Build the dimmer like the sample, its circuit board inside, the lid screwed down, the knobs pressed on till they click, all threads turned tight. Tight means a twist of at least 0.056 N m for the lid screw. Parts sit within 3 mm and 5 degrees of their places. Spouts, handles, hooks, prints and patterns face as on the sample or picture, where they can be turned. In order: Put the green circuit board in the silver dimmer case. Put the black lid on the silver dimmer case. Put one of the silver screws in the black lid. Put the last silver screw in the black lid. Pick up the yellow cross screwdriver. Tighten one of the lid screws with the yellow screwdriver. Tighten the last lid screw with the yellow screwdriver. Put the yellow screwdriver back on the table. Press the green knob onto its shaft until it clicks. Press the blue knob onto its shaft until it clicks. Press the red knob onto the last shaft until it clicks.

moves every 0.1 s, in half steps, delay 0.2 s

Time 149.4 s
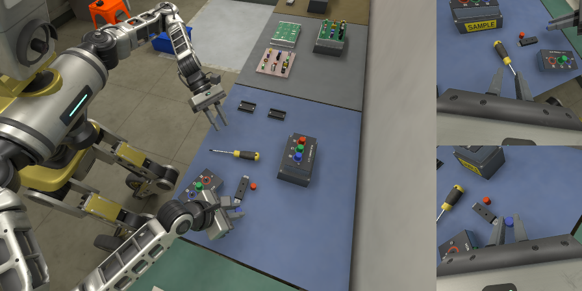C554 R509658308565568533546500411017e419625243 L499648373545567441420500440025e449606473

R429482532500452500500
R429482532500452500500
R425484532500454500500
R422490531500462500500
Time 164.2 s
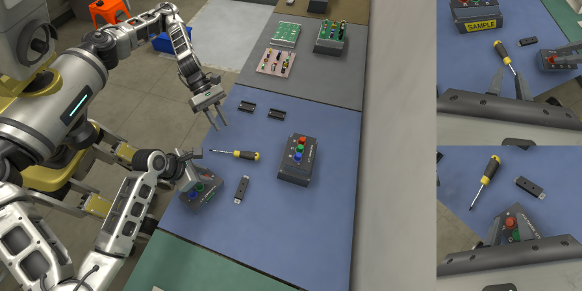C554 R487655332553581526544500410030e432622251 L499648373545567441420500440025e449606473

R488494387505498487500e378470421
R492498385507498486504
R486500388508500488500
R478500389506500489500
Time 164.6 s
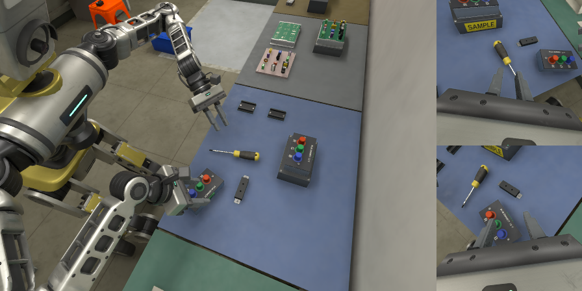C554 R484648313559575529545500411056e414616237 L499648373545567441420500440025e449606473

R474502395504500489500
R476502403503500492500
R480504428
R490504454
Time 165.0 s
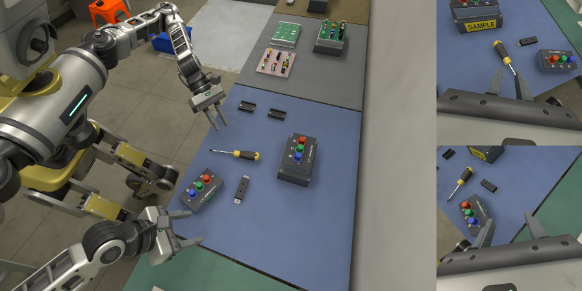C554 R480648290565568533545500411060e387607229 L499648373545567441420500440025e449605473

R496502477
hold
hold
hold
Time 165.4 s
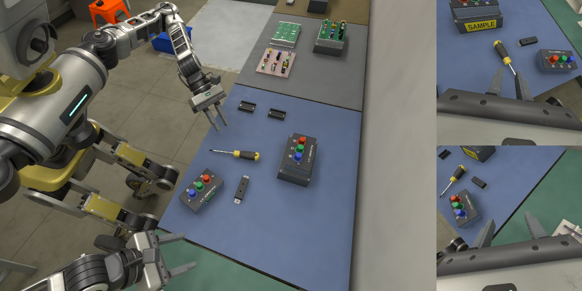C554 R477648279566567534545500411060e377603229 L499648373545567441420500440025e449605473

hold
hold
hold
hold
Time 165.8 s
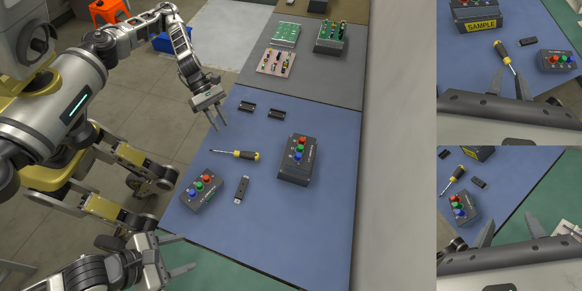C554 R477648279566567533545500411060e377603229 L499648373545567441420500440025e449605473

hold
hold
hold
hold
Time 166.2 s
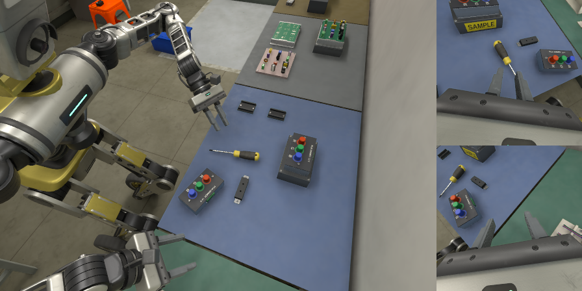C554 R477648279566567533545500411060e377603229 L499648373545567441420500440025e449605473

done
